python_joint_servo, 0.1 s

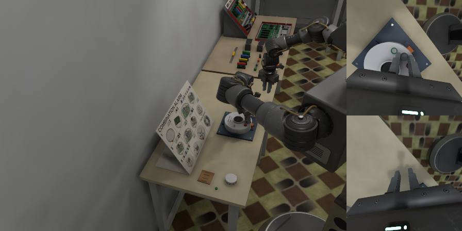R joints 95 24 -125 75 -59 12 53, 604 -274 107, 0 0 -100, -100 0 0, 22. L joints 83 -4 -113 66 -57 11 49, 529 -38 63, -9 -19 -98, -91 42 0, 22. Torso joints 804. Base. Camera -306 984 1227, 64 -41 -65, -60 -79 -9
right.servo_j([1.653, 0.418, -2.176, 1.307, -1.030, 0.215, 0.924])
right.gripper.move(0.022)
left.servo_j([1.456, -0.072, -1.981, 1.157, -0.997, 0.192, 0.847])
left.gripper.move(0.022)
torso.move(0.804)
base.move(0.000, 0.000, 0.000)

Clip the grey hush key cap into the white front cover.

left.servo_j([1.455, -0.072, -1.981, 1.157, -0.996, 0.191, 0.848])
left.gripper.move(0.032)
